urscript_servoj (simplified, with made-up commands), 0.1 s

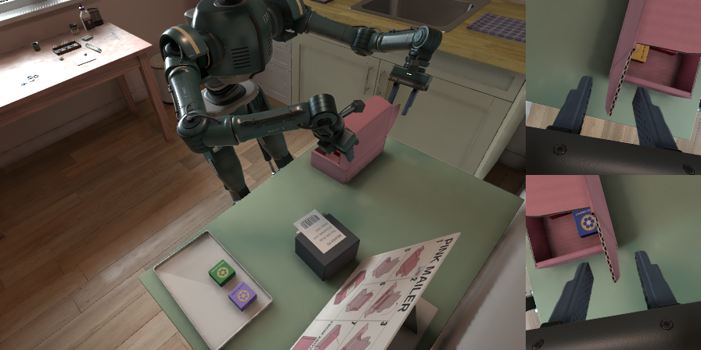R joints 79 32 -70 79 96 -81 -41, 549 -86 160, 3 46 -89, 100 -7 0, 44. L joints 64 35 -41 77 83 -99 -54, 554 191 159, 2 -46 -89, -100 -5 0, 42. Torso joints 357. Base. Camera 915 -695 783, -53 46 -71, 70 71 -7
right: servoj([1.3822, 0.5527, -1.2289, 1.3838, 1.6799, -1.4085, -0.7112])
right: rq_move(153)
left: servoj([1.1125, 0.6022, -0.7190, 1.3422, 1.4491, -1.7349, -0.9349])
left: rq_move(158)
set_torso([0.357])
set_base([0.000, 0.000, 0.0000])

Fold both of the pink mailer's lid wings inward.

right: rq_move(245)
left: rq_move(250)
set_base([0.000, 0.000, -0.0002])
